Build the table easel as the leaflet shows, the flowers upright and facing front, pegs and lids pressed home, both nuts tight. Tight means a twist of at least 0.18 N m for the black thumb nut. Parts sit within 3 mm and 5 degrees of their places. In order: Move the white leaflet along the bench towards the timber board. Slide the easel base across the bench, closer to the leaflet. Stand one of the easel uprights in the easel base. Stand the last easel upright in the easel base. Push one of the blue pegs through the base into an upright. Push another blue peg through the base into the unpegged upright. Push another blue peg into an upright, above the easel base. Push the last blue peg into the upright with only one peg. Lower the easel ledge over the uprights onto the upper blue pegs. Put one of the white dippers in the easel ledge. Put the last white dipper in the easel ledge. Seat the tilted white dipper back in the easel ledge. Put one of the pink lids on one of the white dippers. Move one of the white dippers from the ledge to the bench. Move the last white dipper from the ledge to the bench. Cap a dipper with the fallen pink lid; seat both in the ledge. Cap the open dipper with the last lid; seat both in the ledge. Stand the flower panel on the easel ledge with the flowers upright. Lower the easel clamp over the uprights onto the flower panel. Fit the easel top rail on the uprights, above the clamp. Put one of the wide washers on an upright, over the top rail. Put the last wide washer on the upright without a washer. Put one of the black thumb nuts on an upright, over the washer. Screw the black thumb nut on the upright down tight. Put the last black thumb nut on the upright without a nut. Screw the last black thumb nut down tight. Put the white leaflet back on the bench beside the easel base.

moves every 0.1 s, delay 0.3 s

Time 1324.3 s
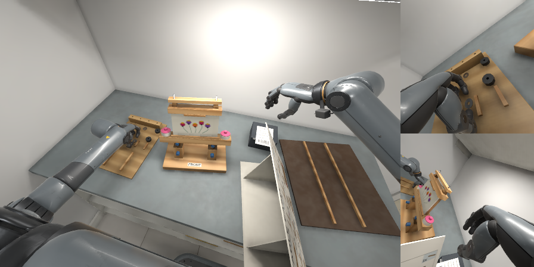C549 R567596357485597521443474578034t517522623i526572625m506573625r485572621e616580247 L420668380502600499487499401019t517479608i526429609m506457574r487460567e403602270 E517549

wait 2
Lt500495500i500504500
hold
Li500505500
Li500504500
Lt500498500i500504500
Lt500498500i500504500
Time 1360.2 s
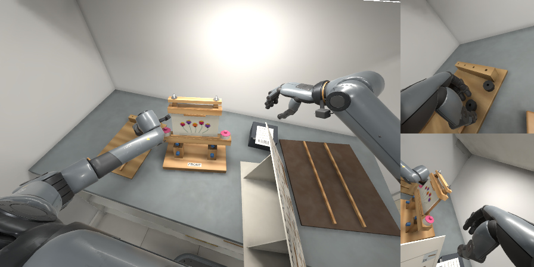C549 R567596357485597521443474578034t517522623i526572625m506573625r485572621e616580247 L438662381501600499570499429034t517479624i526428625m506428624r487460567e409600285 E517549

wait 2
L500501500
Lt500497500i500503500m500502500
Lt500494500i500505500m500504500
Lm500504500
Lt500495500i500505500m500504500
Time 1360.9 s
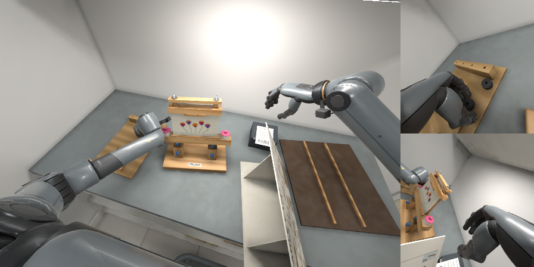C549 R567596357485597521443474578034t517522623i526572625m506573625r485572621e616580247 L438664381501600500570499429034t517479624i526428625m506428624r487460567e410600285 E517549

Lt500496500i500505500m500504500
Lt500496500i500505500m500504500
Lt500501500i500499500m500505500
Lm500505500
Lt501491498i500505499m500502499r500500499
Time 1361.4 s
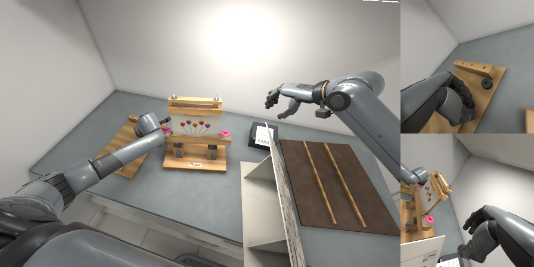C549 R567596357485597521443474578034t517522623i526572625m506573625r485572621e616580247 L438664381501600500570499429023t517473624i525434625m506433624r487460567e410600285 E517549

L500501500t501483496i499509498m500503498r500500497
Lt501487497i499506499m500501499
Lt501487497i500506499m500503499r500500497
Lt502486496i499507498m500505498r500500497
Lt502484495i499509497m500506497r500500497
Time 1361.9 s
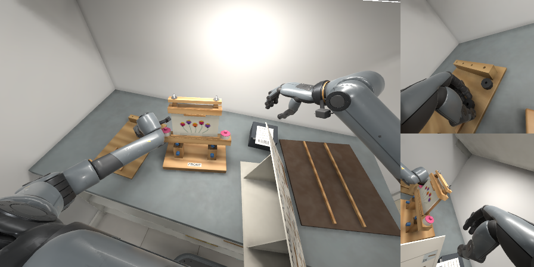C549 R567596357485597521443474578034t517522623i526572625m506573625r485572621e616580247 L438664381501600500570499429020t517472624i525436625m506436624r487460566e410600285 E517549

Lm500507497r500500497
Lr500500497
hold
L500499500m500506498r500499497
L500497500
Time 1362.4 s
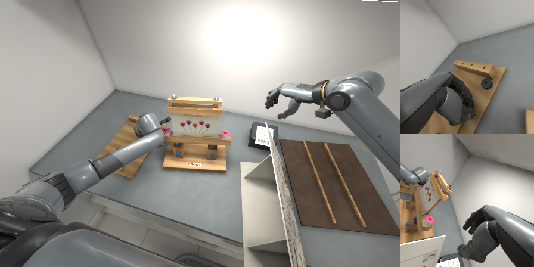C549 R567596357485597521443474578034t517522623i526572625m506573625r485572621e616580247 L438664381501600500570499429019t517471623i525436625m506436624r487460561e410601285 E517549

L499492500501500499500
L498485500501501498500r500499499
L495476499502504496500
L492466499505508494500
L489458498508512491500
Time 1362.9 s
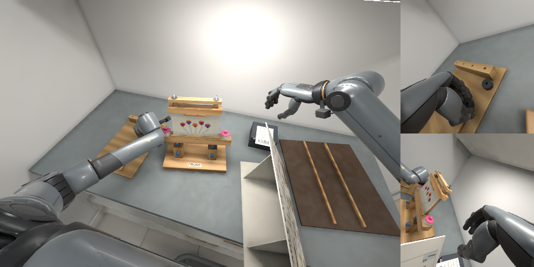C549 R567596357485597521443474578034t517522623i526572625m506573625r485572621e616580247 L438663381501600500570499429019t517471623i525435625m506436624r487459557e410600285 E517549

L487452497509515489500t502483495i499510497m500507497r500499500e464474474
L490448496509516488500t502482495i499511497m500508497e465469474
L494445496509516487500t502481494e471469476
L500444496508515488500e477471479
L506444495507514490500
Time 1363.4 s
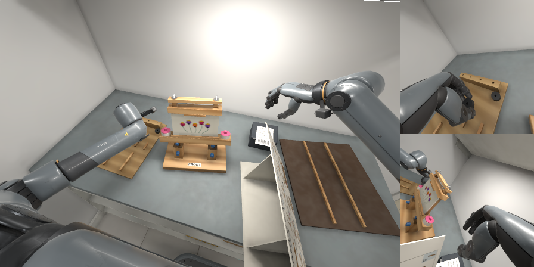C549 R567596357485597521443474578034t517522623i526572625m506573625r485572621e616580247 L434644380516598509557499418019t517471623i525435625m506436624r486458557e396592276 E517549

L512445494505513491500
L516446494503512492500
L521448493502511493500
L527451492501510494500
L532455492500510495500e498484511
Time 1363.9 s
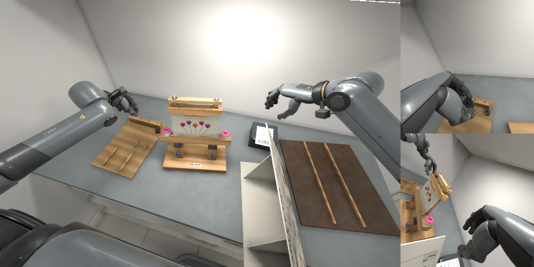C549 R567596357485597521443474578034t517522623i526572625m506573625r485572621e616580247 L436613378539591515532502405018t516471623i525436625m506436624r486457557e384577266 E517549

L536458491500509497500
L541461491499508498500
L545466491498507500500
L548473491497507502500
L549479492496506504500
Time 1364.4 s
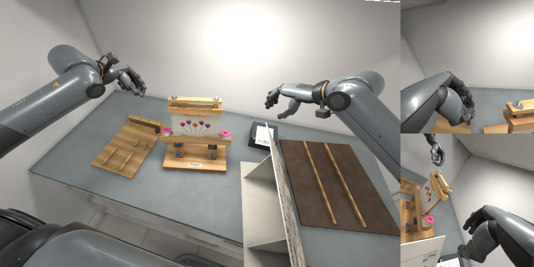C549 R567596357485597521443474578034t517522623i526572625m506573625r485572621e616580247 L452586373550586508513502401018t516471623i525436625m506436624r486457557e382568270 E517549

L549486494496504506500e521488541
L551492495495503508500e531503548
L554498497495503511500
L557504499495503515500
L558510501494502518500
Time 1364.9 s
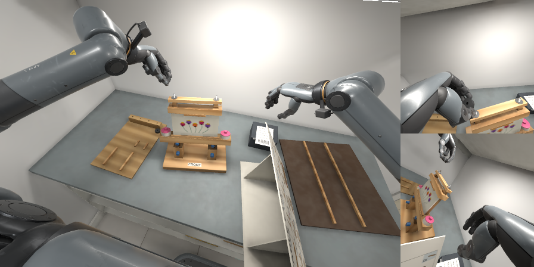C549 R567596357485597521443474578034t517522623i526572625m506573625r485572621e616580248 L478573368545589497502496400018t516471623i525436625m506436624r486457557e389557288 E517549

L556514503494502520500
L548516503495501519500
L537516502496501516500
L523513501498501511500
L510508500499500505500
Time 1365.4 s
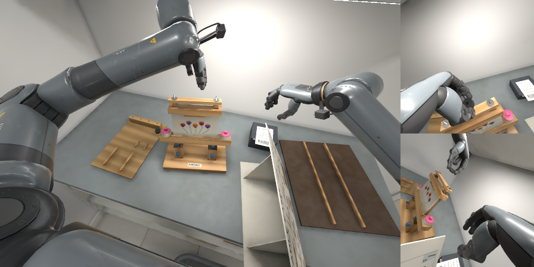C549 R567596357485597521443474578034t517522623i526572625m506573625r485572621e616580247 L507578367516597485500485401018t516471623i525436625m506436624r486457557e419559316 E517549

L503504500500500502500
L500502500
hold
hold
hold
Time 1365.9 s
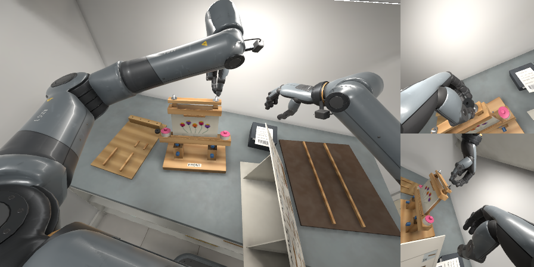C549 R567596357485597521443474578034t517522623i526572625m506573625r485572621e616580247 L518584368498598481502481402018t516471623i525436625m506436624r486457557e436557323 E517549

L499501499500500499500
L498503499
L498504499501500499500t503481495i499512496
L499504499
L499503499
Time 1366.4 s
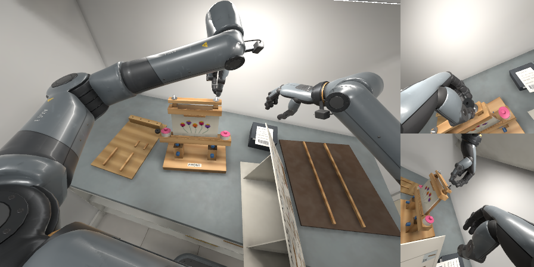C549 R567596357485597521443474578034t517522623i526572625m506573625r485572621e616580247 L518584367498598481502481402018t516471623i525436625m506436624r486457557e436558322 E517549

hold
hold
hold
L500501500
hold
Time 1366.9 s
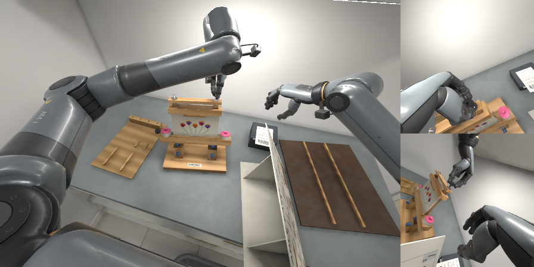C549 R567596357485597521443474578034t517522623i526572625m506573625r485572621e616580247 L517586367499598482502482402018t517471624i525436625m506436624r486457557e434559322 E517549

L500503499
L500504499
L500505499
L500505499499500500500
L500504499
L500503499
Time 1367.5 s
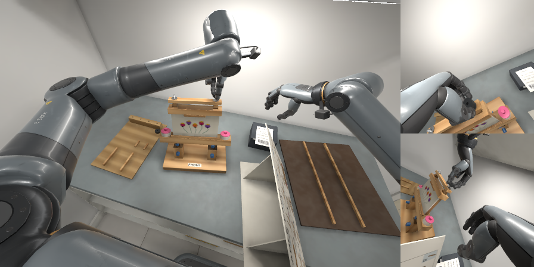C549 R567596357485597521443474578034t517522623i526572625m506573625r485572621e616580247 L517588367499598482502482402018t517471624i525436625m506436624r486457557e434559322 E517549

L500503499
L500503499
hold
hold
L499504499499522496500t504473490i499515495m500511495
